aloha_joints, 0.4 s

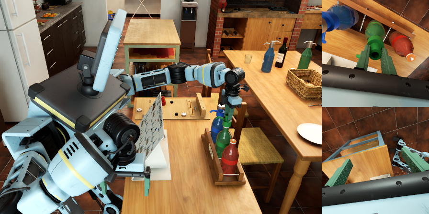R joints 131 57 -72 111 110 -116 -51, 421 -298 359, 0 -1 -100, -94 -34 0, 110. L joints 126 42 -87 63 92 -102 57, 616 369 273, 1 -1 -100, 58 -81 1, 24. Torso joints 412. Base. Camera 699 -749 941, -31 80 -50, 93 37 2
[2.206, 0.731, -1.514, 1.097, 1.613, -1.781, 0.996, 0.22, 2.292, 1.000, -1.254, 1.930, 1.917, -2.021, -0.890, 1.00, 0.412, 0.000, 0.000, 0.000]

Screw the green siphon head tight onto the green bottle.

[2.186, 0.738, -1.520, 1.114, 1.606, -1.759, 1.503, 0.00, 2.286, 1.002, -1.256, 1.932, 1.914, -2.017, -0.892, 1.00, 0.413, 0.000, 0.000, 0.000]
